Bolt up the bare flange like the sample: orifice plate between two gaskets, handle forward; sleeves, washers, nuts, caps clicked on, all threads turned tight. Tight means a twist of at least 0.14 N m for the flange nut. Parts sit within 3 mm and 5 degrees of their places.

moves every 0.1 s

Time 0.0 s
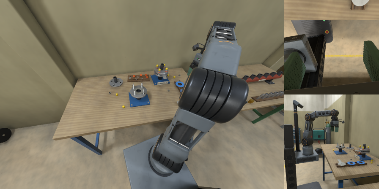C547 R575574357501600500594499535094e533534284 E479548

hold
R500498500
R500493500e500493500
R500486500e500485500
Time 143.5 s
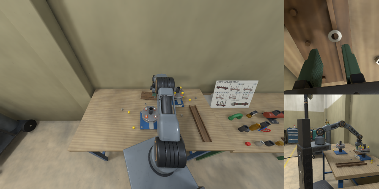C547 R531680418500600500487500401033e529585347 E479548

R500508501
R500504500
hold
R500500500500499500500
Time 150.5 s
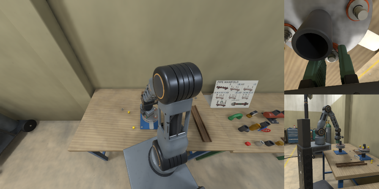C547 R507658342500600500561500421023e520538298 E479548

R500505500
R500505499
R500506499
R500504500
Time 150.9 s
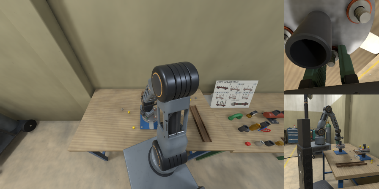C547 R507661342500600500561500421023e519538300 E479548

hold
hold
R500500500500500500510
R500500500500500500509
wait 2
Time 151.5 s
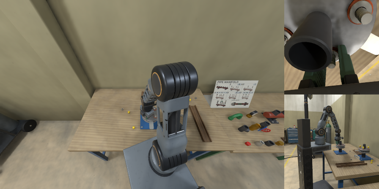C547 R507661342500600500561500421023e519539300 E479548

hold
hold
R500499500
R500490500500496500500
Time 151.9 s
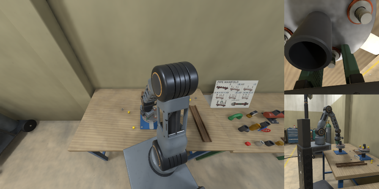C547 R507660342500600500562500421032e519539300 E479548

R500477501500490500500
R500463503500478500500
R501455508500467500500
R502459522500460501500
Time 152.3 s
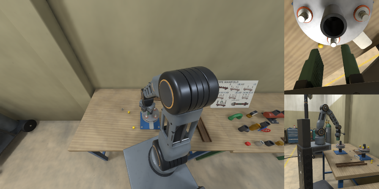C547 R507644344500600500586500448032e522535288 E479548

R502471537500458501500
R503490549500458500500
R504507552500458500500
R504519551500458500500
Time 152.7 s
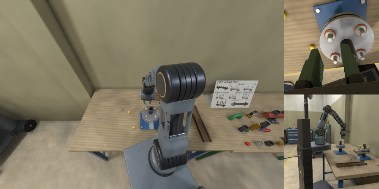C547 R509642364499600500600501508032e522537297 E479548

R504526550501458500500
R504532547501457500500
R503536543501457500500
R503541538501459500500
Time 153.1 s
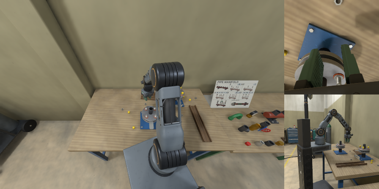C547 R510655383500600499577501564032e520548318 E479548

R502546533501462500500
R502551524501474500500
R501554515
R501545507
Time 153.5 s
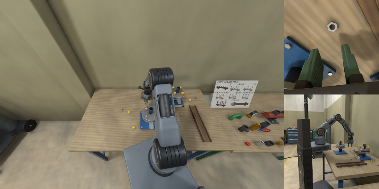C547 R511676392500600499554501584032e519563334 E479548

R500532502
R500518500
R500510499
R500505500
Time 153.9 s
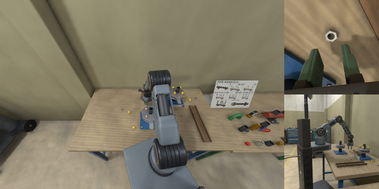C547 R511683392500600500554500584032e518569338 E479548

hold
hold
hold
R495508503
R491516506500499500500
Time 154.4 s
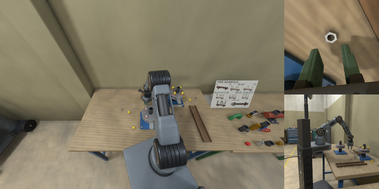C547 R510684393500600500554500584032e518570339 E479548

R492519506
R495516504
R498511502
R500507501
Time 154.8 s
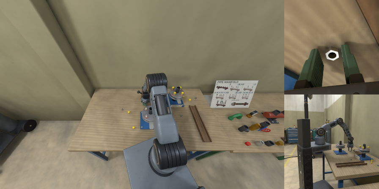C547 R508691395500600500553500585032e516576342 E479548

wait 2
R500500500
hold
R500500500500500500468
hold
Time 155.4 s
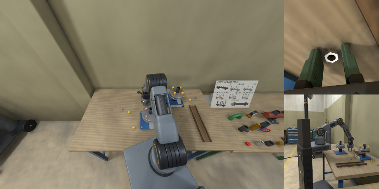C547 R508692395500600500553500584032e516577342 E479548

hold
hold
hold
hold
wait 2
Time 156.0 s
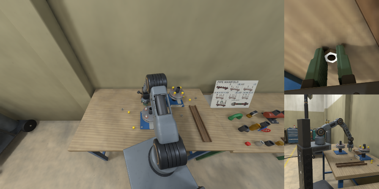C547 R508692395500600500553500585018e516577342 E479548

R500488500500499500500
R500474500500497500500
R500458499500491500500
R501450497500484500500
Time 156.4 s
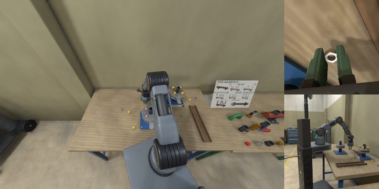C547 R508682395500600500548500588018e517570338 E479548

R505446491500479500500
R509447482499478500500
R513452472499478500500
R517460463500478500500
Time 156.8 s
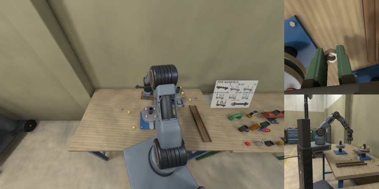C547 R511660388500600500519500598018e520554325 E479548

R521469456500478500500
R524477452499478500500
R523485454499480500500
R520491459499483500500
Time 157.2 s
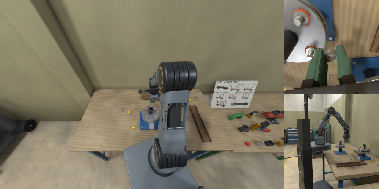C547 R521650369500600500488500599018e525541308 E479548

R514498471500487500500
R508504482500492499500
R504506492499496499500
R501505498499498500500
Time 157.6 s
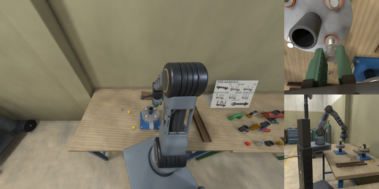C547 R525650360500600500474500597018e526539302 E479548

R500503500
hold
hold
hold
R500503500
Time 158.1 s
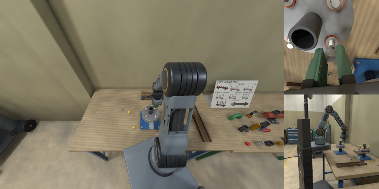C547 R525651360500600500474500596018e526539302 E479548

R501505500
R501506500
R500505500
R500506500
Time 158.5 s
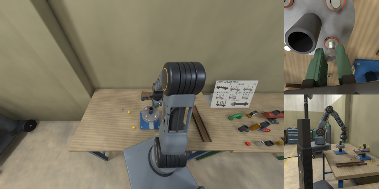C547 R525653360500600500474500596018e526540304 E479548

R500506500
R500506500
R500505500
R500506500
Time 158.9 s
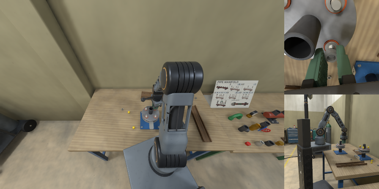C547 R525656360500600500474500596018e526541306 E479548

R500506500
R500506500
R500504500
hold
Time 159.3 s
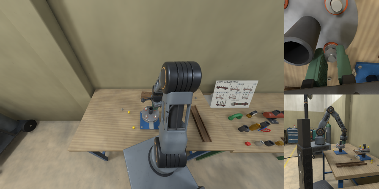C547 R525657360500600500474500596018e526541308 E479548

hold
R500503500500522500500
R500503500500544500500
R500503500500554500500
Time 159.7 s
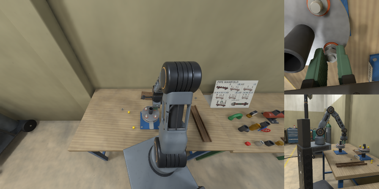C547 R525657360500600500513500599018e526541308 E479548

R500503500500554500500
R500503500500554499500
R500503501499555499500
R500503501499555500500
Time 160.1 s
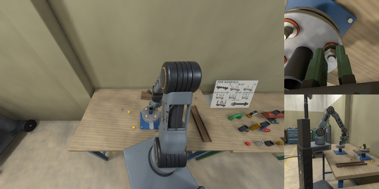C547 R525657360500600500573500568018e526541308 E479548

R500503501500555500500
R500502501500555500500
R500502501500555500500
R500503501500555500500
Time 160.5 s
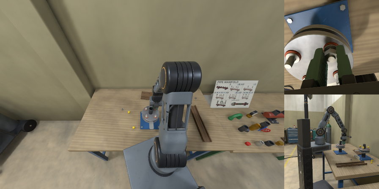C547 R525658360500600500600500496018e526541308 E479548

R501503501500555500500
R501503501500554500500
R501503501500554500500
R501503501500555500500
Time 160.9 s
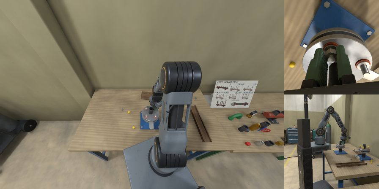C547 R525658360500600500560501420018e526541308 E479548

R501503501499555500500
R501503501499555500500
R501502500500555499500
R501502500500555499500
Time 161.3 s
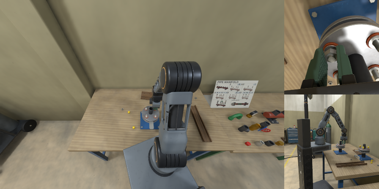C547 R525658360500600500485500401018e526541308 E479548

R501502500499555500500
R501502500499554500500
R501502500499554499500
R501502500500555499500
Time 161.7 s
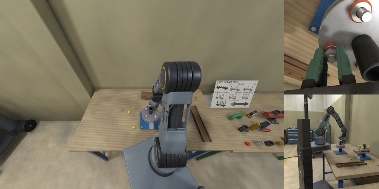C547 R525658360500600500419500441018e526542308 E479548

R501502500500551500500
R501502500500533500500
hold
hold
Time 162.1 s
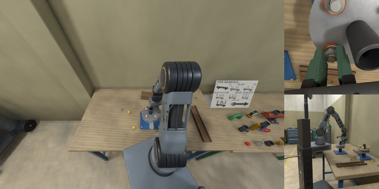C547 R525658360500600500403500476018e526541308 E479548

hold
R500500500
hold
hold
hold
R500500500500500500510
R500500500500500500507
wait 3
